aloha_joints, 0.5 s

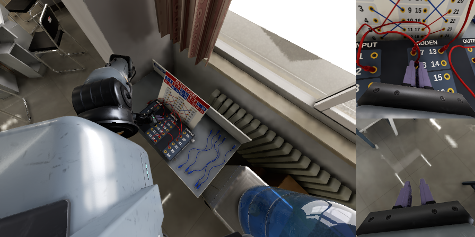R joints -2 3 -116 73 -35 -48 145, -278 33 820, -51 5 -86, -2 100 7, 24. L joints 3 65 -111 101 69 -33 -108, 142 415 877, 63 16 -76, 24 -97 0, 9. Torso joints 638. Base. Head 74 69. Camera 175 54 1745, 10 35 -93, 96 -27 0
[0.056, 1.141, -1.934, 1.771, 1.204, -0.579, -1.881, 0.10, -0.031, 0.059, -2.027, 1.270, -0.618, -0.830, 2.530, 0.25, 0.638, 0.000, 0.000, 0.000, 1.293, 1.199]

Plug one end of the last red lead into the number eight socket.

[0.062, 1.119, -1.924, 1.730, 1.138, -0.592, -1.832, 0.00, -0.030, 0.063, -2.028, 1.275, -0.618, -0.832, 2.531, 0.25, 0.638, 0.000, 0.000, 0.000, 1.293, 1.199]
